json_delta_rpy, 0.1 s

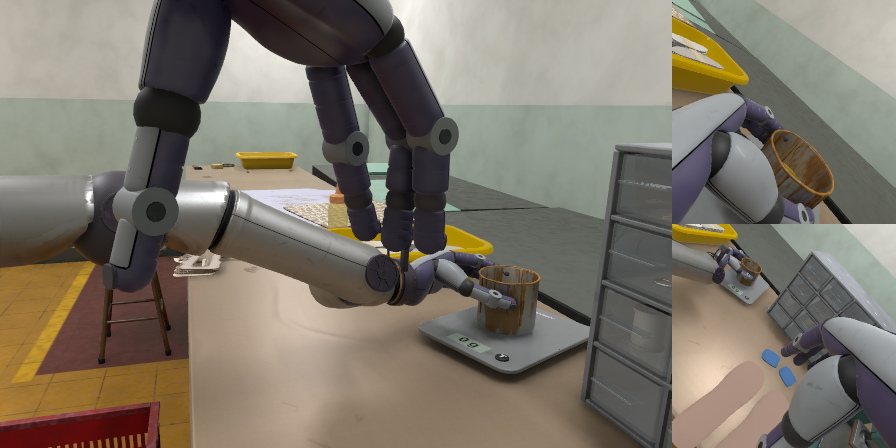R 498 0 1025, 0 0 -100, 92 39 0, 106, tips 16 -12 136, 28 115 137, 5 116 138, -18 116 134. L 879 411 826, 87 -42 -26, -45 -89 -6, 77, tips 17 -5 137, 27 -99 138, 6 -99 138, -16 -95 134. Camera 470 -228 1083, 23 95 -22, 97 -23 2

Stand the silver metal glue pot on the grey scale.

{"left": {"position": {"x": 0.0, "y": -0.1, "z": -1.7}, "grip": 0.59}}
